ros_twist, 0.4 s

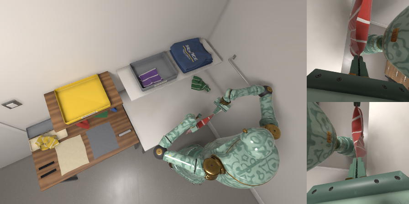R 329 -99 1187, -19 31 -93, 96 25 -11, 2. L 307 117 1131, -17 -29 -94, -98 5 17, 2. Base. Camera 218 610 2344, 32 -24 -92, -46 -89 7

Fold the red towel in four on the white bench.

right_twist: {linear: {x: -0.048, y: -0.006, z: -0.064}, angular: {x: -0.04, y: 0.13, z: -0.48}}
right_gripper: {position: 0.003}
left_twist: {linear: {x: -0.009, y: 0.025, z: 0.046}, angular: {x: 0.42, y: -0.01, z: 0.02}}
left_gripper: {position: 0.003}
cmd_vel: {linear: {x: 0.000, y: 0.000}, angular: {z: 0.000}}
